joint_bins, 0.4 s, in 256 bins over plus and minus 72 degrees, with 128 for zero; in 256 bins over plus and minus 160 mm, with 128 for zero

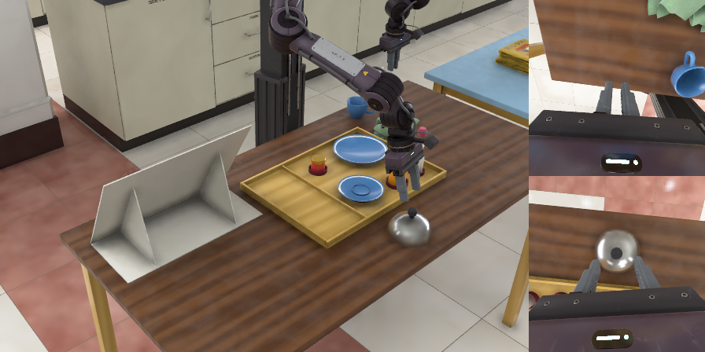R joints 37 49 -48 62 -52 -24 81, 565 -416 130, 29 -2 -96, -7 -100 0, 52. L joints -3 57 -44 125 -75 -57 118, 206 226 145, 0 8 -100, -23 -97 -8, 12. Torso joints 926. Base. Camera 1028 -1697 1062, -48 68 -56, 82 58 -1

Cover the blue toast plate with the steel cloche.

129 119 125 112 136 131 119 121 128 128 128 128 128 128 128 29 128 128 128 128
